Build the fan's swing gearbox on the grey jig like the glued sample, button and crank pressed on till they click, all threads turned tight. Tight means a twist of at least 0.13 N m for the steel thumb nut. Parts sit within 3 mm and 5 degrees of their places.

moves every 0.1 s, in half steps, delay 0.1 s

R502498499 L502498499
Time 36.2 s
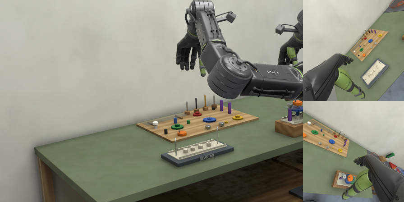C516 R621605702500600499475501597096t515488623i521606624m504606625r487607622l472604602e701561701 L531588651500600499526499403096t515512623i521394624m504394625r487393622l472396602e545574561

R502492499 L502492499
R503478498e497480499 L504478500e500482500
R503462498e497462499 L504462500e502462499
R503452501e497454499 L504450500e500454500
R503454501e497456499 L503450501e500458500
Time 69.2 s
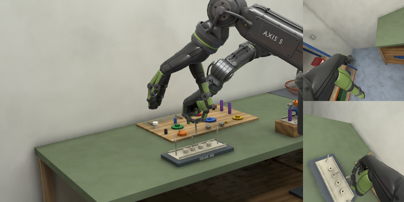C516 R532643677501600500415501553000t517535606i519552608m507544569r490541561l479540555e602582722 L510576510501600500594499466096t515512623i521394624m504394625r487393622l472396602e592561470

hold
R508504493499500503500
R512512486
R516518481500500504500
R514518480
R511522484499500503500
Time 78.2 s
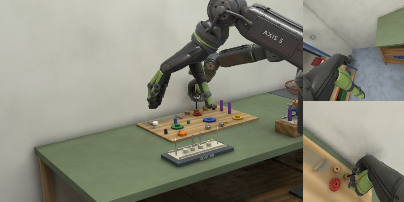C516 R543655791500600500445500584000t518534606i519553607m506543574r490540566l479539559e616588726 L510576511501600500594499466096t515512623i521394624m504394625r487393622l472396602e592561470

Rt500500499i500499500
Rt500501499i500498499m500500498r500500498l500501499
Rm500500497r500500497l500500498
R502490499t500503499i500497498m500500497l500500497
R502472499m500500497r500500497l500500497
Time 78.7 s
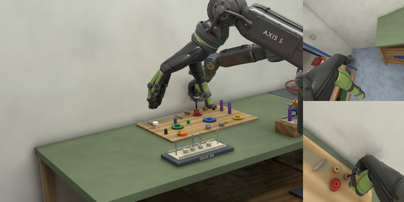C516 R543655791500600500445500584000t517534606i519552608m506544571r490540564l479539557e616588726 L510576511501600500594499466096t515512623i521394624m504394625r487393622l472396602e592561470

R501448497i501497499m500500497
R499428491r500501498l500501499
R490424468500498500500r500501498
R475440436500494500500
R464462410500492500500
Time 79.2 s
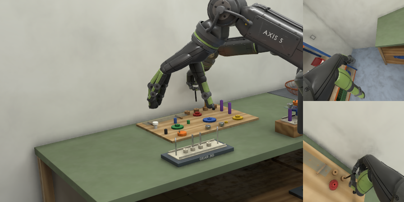C516 R540639784500600500443500582000t517535606i520552608m506544569r490541561l478540555e621581728 L511575511501600500594499466096t515512623i521394624m504394625r487393622l472396602e592561470

R461482397499492498500e511484503
R466496394499492498500e504488500
R470500392497490499500e503494501
R476498391498490501500
R480498390500490500500
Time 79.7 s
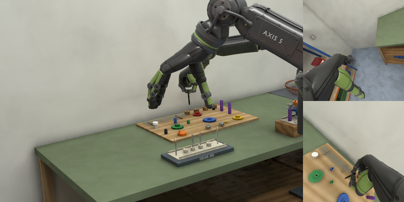C516 R531637755500600500437500577000t517535606i520552608m506544568r490541561l478540555e623579728 L510576511501600500594499466096t515512623i521394624m504394625r487393622l472396602e592561470

R487498389500490500500
R491498389497490499500
R496500388497490499500e487496498
R500500388497490499500e485496498
R506498389500490500500e483498499
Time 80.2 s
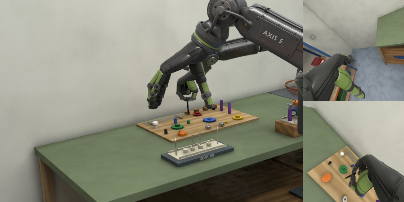C516 R529637725500600500430501571000t517535606i520552608m506544568r490541561l478540555e620579728 L510576511501600500594499466096t515512623i521394624m504394625r487393622l472396602e592561470

R513498390500490500500e481500495
R519498388499488498500e478496495
R525500391499488498500e475498494
R531500393497488499500e473500493
R536498394497490499500e472502492
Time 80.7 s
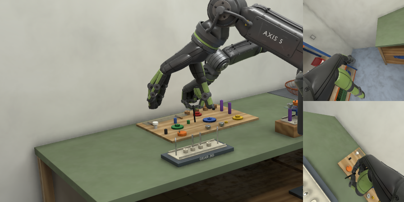C516 R535637692501600499422501563000t517535606i520552608m506544568r490541561l478540555e614579726 L510576511501600500594499466096t515512623i521394624m504394625r487393622l472396602e592561470

R540504404500490500500e469504491
R541518417500490500500e472510492
R532530441499492498500
R517536471
R506530494
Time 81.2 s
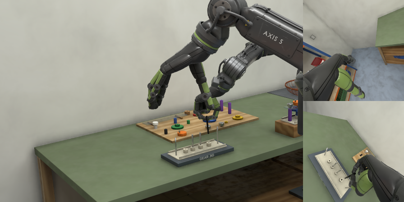C516 R542643676501600500419501558000t517535606i520552608m506544568r490541561l478540555e606582724 L510576510501600500594499466096t515512623i521394624m504394625r487393622l472396602e592561470

hold
hold
R503498501
hold
R503506501500500504500
R504518502504500511500
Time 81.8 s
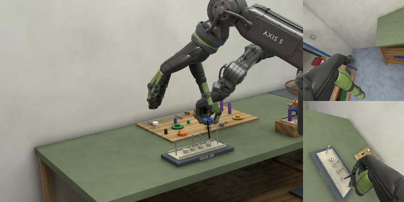C516 R542645676501600500419501558000t517535606i520552608m506544568r490541561l478540555e606583724 L510576510501600500594499466096t515512623i521394624m504394625r487393622l472396602e592561470

R505524504507500512500
R504522502
R503514501
R501506502
hold
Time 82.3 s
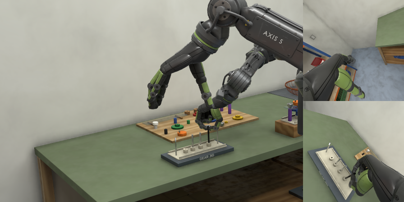C516 R543650676495600503419494558000t517535606i520552608m506544568r490541561l478540555e607587723 L510576510501600500594499466096t515512623i521394624m504394625r487393622l472396602e592561470

hold
R503498501
hold
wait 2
R502500503
hold
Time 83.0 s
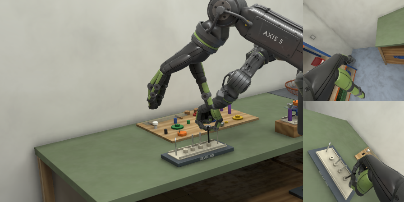C516 R543650676495600503419494558000t517535606i520552608m506544568r490541561l478540555e607587723 L510576510501600500594499466096t515512623i521394624m504394625r487393622l472396602e592561470

hold
hold
R503506501t501504499i500495497m500500499r500501499l501500499
R503514501t502504498m500500497r500501498l501501498
R501512502t502505498i501494496r500501497
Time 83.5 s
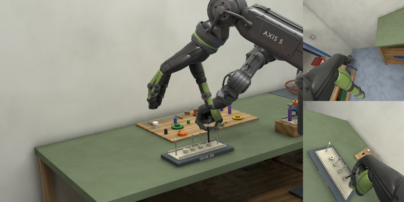C516 R543652677495600503419494558000t517535606i519551608m506544568r490541560l479540555e607588723 L510576510501600500594499466096t515512623i521394624m504394625r487393622l472396602e592561470

Ri501495497m500500497l500501498
Rm500500497r500501497l500500498
R503500501
Rt501504499i501496498l500500499
Rt500501499i500499499m500500501r500500501l500500501
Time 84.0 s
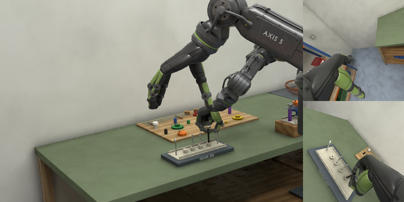C516 R543653677495600503419494558000t518535606i519551608m507544563r490543557l479541552e607588723 L510576510501600500594499466096t515512623i521394624m504394625r487393622l472396602e592561470

Rt500499500i500501500
Rt500497500i499503500
R501498502t500494500i499505500m500500501
Rt499489501i498514499m500500502r500498503l501499502
Rt499494501i499511500m500497504r500498504l500499504
Rt499500500i499507500m500499507r500499503
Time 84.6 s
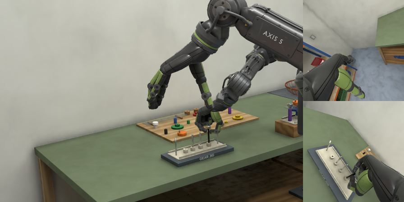C516 R543653677495600503419494558011t518526607i518561607m507544566r490541559l479540554e607588723 L510576510501600500594499466096t515512623i521394624m504394625r487393622l472396602e592561470

Rm500500506r500500502l500500503
Rt500503499m500501505r500500502
R503494501l500500502
R503476501t500501500r500500502
R501454502m500501501r500500502e503472505
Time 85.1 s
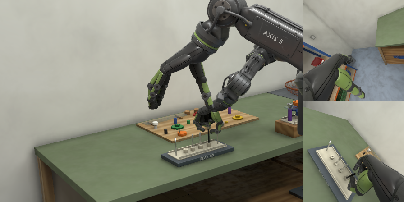C516 R543652676495600503419494558010t517529606i518565608m507543573r490541563l478540558e607587724 L510576510501600500594499466096t515512623i521394624m504394625r487393622l472396602e592561470

R500430504e507458508
R498418513r500500502l501499501e510456505
R483436545499506498500
R470464581499510498500
R466484602499512498500
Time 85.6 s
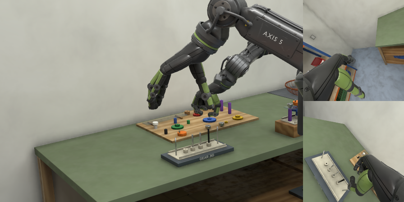C516 R539635686496600503421495561010t517529606i518565608m507544574r490541566l479539560e612579726 L511576510501600500594499466096t515512623i521394624m504394625r487393622l472396602e592562470

R469496607497512499500
R476498608498514501500
R482498609500514500500e529496506
R489498609500512500500e529494506
R494498611500512500500e525494503
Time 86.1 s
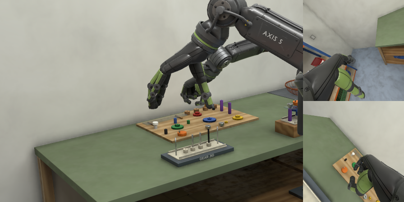C516 R532634712497600502428497569010t517529606i518565608m507544574r490541566l479539560e621578728 L510576511501600500594499466096t515512623i521394624m504394625r487393622l472396602e592561470

R502500611500512500500
R506498611500510500500
R511498608500510500500
R515498610500512500500
R520498607500512500500
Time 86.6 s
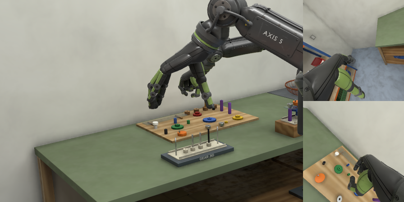C516 R534635745498600501436498577010t517529606i518565608m507544574r490541566l479539560e627579729 L511576511501600500594499466096t515512623i521394624m504394625r487393622l472396602e592561470

R526498606500510500500
R531496605500510500500e511498503
R535498605500510500500e505496501
R540498602500510500500e503498501
R545500601501510497500e498504501
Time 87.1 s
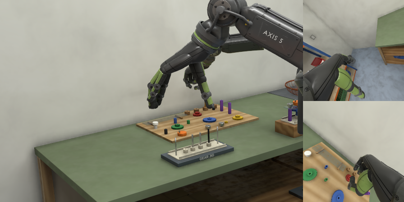C516 R541635771499600500443499582010t517529606i518565608m507544574r490541566l479539560e629579729 L510576511501600500594499466096t515512623i521394624m504394625r487393622l472396602e592561470

R547504598502510499500e494506501
R549514592500510500500e490506499
R544532576500510500500
R535546558
R521548531502504499500
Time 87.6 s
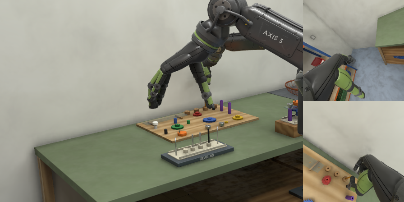C516 R553641796500600500451500587010t517529606i518565608m507544574r490541566l479539560e625582729 L511575511501600500594499466096t515512623i521394624m504394625r487393622l472396602e592561470

R509538511
R503520501
hold
hold
hold
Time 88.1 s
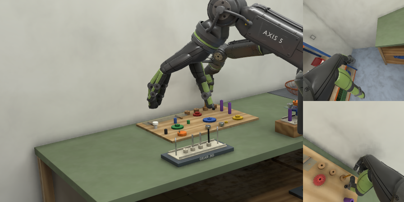C516 R555647797500600500452500588010t517529606i518565608m507544574r490541566l479539560e624584728 L511575511501600500594499466096t515512623i521394624m504394625r487393622l472396602e592561470

hold
R501498497
hold
hold
R501496497
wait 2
R502508499
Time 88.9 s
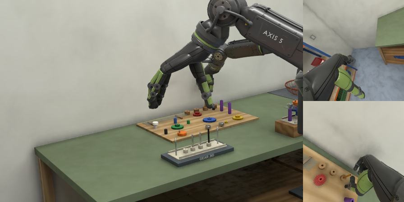C516 R554647797500600500452500588010t517529606i518565608m507544574r490541566l479539560e624584728 L511576511501600500594499466096t515512623i521394624m504394625r487393622l472396602e592561470

R500520500
R499526498
R499524498
R502520499
R502514499
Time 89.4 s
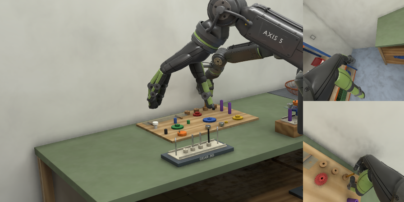C516 R554653797500600500452500588010t517529606i518565608m507544574r490541566l479539560e622586728 L510576511501600500594499466096t515512623i521394624m504394625r487393622l472396602e592561470

hold
R502500499
R502498499
hold
Rt500505500i500495500
R503498501
hold
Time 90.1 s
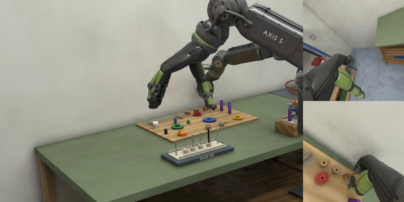C516 R554654797500600500452500588005t517532606i518562608m507544574r490541566l479539560e622587728 L511576511501600500594499466096t515512623i521394624m504394625r487393622l472396602e592561470

Ri500495500
R502496499t500501500i500495500
Rt500501500i501495500
Rt500502500i501495500
R502498499t500503500i501495500
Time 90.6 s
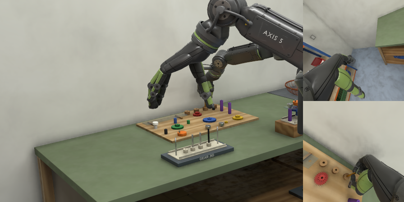C516 R554654797500600500452500588000t517535606i519555608m507544574r490541566l479539560e622587728 L511576511501600500594499466096t515512623i521394624m504394625r487393622l472396602e592561470

Rt500503500
Rt500500499i500499499
Rt501501498i500499498m500500497r500500498l500500498
Rt500503498i500497498r500500497
R502496499m500500497l500500497
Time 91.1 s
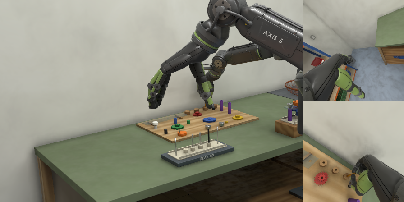C516 R554654797500600500452500588000t518536606i519553608m507544572r491541564l479539558e622587728 L511576511501600500594499466096t515512623i521394624m504394625r487393622l472396602e592561470

R502482499t500503499m500500497r499500497
R502464499l500501498
R501440495498498501500m500500498r500501498
R497424483l500501499
R491428454500494500500
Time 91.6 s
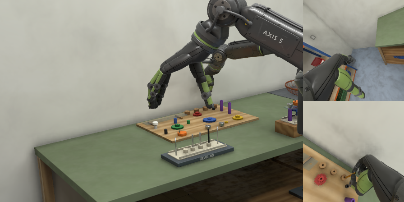C516 R554643796500600500451500587000t517536606i519553608m507544569r490541561l478540556e626583729 L510575511501600500594499466096t515512623i521394624m504394625r487393622l472396602e592561470

R484444423500490500500e544472506
R477468404500488500500
R475488396500486500500
R474498394499486498500
R474500394497486499500
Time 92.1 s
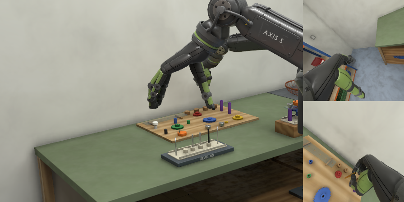C516 R547636768500600500441500580000t517536606i519553608m507544569r490541561l478540555e635579729 L511576511501600500594499466096t515512623i521394624m504394625r487393622l472396602e592561470

R474498394498486501500
R476498395500486500500
R476498395499486498500e488494500 Le500502500
R474500394497486499500e481492500
R474498394498486501500e474496499
